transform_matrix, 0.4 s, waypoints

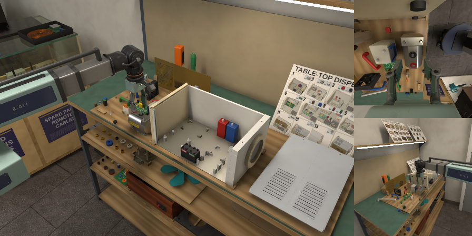R 641 -143 139, 0 0 -100, -100 0 0, 52. Base. Camera -33 -926 829, 61 52 -60, 63 -77 -2
matrix: 0.003 -1.000 0.003 0.641 -1.000 -0.003 -0.003 -0.143 0.003 -0.003 -1.000 0.139; gripper: 0.052
base: 0.000 0.000 0.000

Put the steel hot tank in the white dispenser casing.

matrix: -0.005 -1.000 -0.004 0.641 -1.000 0.005 0.000 -0.145 0.000 0.004 -1.000 0.102
